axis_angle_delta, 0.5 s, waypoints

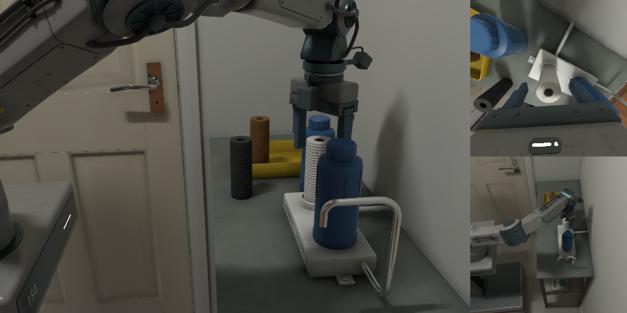R 626 92 1002, 0 -1 -100, 48 -88 0, 86. Base. Camera 393 -563 1260, 12 92 -37, 99 -13 -2

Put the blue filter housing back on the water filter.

position: 1.8 5.6 5.0; rotation: -0.32 -0.94 0.13 0.1
base: 0.0 0.0 0.0
